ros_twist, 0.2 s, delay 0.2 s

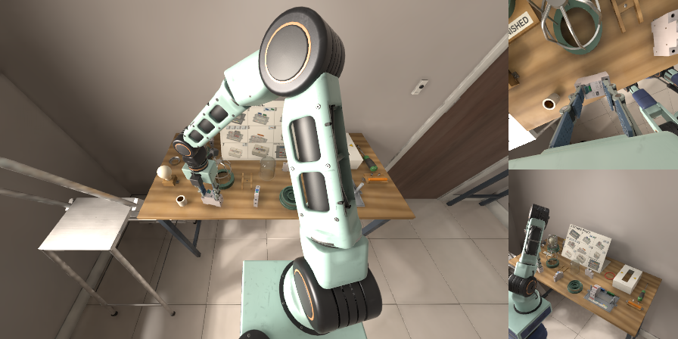R 366 316 90, 2 0 -100, -21 -98 0, 44. Base. Head 0 50. Camera -2 136 685, 64 0 -77, 0 -100 0

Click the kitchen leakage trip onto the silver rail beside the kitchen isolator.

twist: {linear: {x: 0.025, y: -0.198, z: 0.181}, angular: {x: 0.08, y: -0.32, z: 0.71}}
gripper: {position: 0.035}
cmd_vel: {linear: {x: 0.000, y: 0.000}, angular: {z: 0.00}}
head: {pan: 0.00, tilt: 0.00}
